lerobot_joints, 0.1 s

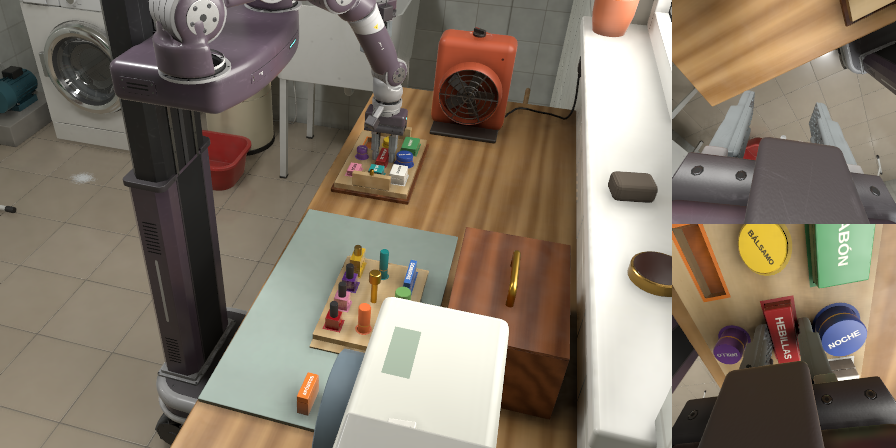R joints -55 76 21 53 1 30 -38, 334 203 891, 0 1 -100, 100 3 0, 30. L joints 58 26 34 105 0 16 -94, 234 470 1061, 0 -1 -100, -58 -82 1, 60. Torso joints 922. Base. Camera 636 -1183 1722, -23 77 -60, 95 30 1
{"right_j1.pos": -54.8, "right_j2.pos": 76.0, "right_j3.pos": 20.7, "right_j4.pos": 52.9, "right_j5.pos": 0.9, "right_j6.pos": 30.1, "right_j7.pos": -37.5, "right_grip.pos": 32, "left_j1.pos": 58.4, "left_j2.pos": 25.9, "left_j3.pos": 34.1, "left_j4.pos": 104.7, "left_j5.pos": 0.5, "left_j6.pos": 15.6, "left_j7.pos": -94.1, "left_grip.pos": 64, "t1.pos": 922.1, "forward.pos": 0.0, "left.pos": 0.0, "turn_left.pos": 0.0}

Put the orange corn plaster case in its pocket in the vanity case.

{"right_j1.pos": -54.6, "right_j2.pos": 72.2, "right_j3.pos": 21.9, "right_j4.pos": 55.9, "right_j5.pos": 0.9, "right_j6.pos": 29.6, "right_j7.pos": -37.7, "right_grip.pos": 32, "left_j1.pos": 58.4, "left_j2.pos": 25.8, "left_j3.pos": 34.2, "left_j4.pos": 104.7, "left_j5.pos": 0.5, "left_j6.pos": 15.6, "left_j7.pos": -94.1, "left_grip.pos": 64, "t1.pos": 922.2, "forward.pos": 0.0, "left.pos": 0.2, "turn_left.pos": 0.0}
